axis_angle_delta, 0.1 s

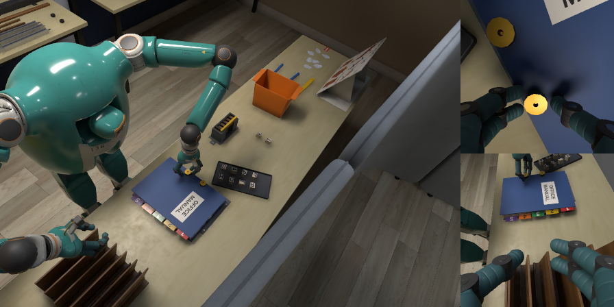R 399 -257 269, 0 68 -73, 100 -5 -4, 29, tips 0 -24 145, 12 23 146, -12 23 146. L 365 185 54, 0 0 -100, -44 -90 0, 29, tips 0 24 145, 12 -23 146, -12 -23 147. Base. Camera 811 -409 1152, -26 56 -78, 80 58 15

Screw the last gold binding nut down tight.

right position: 0.0 0.0 0.1; rotation: -0.21 -0.98 0.06 0.1; gripper: 2.9; thumb: 0.0 0.0 0.0; index: 0.0 0.0 0.0; middle: 0.0 0.0 0.0
left position: 0.2 0.0 0.0; rotation: -0.01 -0.01 1.00 30.0; gripper: 2.9; thumb: 0.0 0.0 0.0; index: 0.0 0.0 0.0; middle: 0.0 0.1 0.0
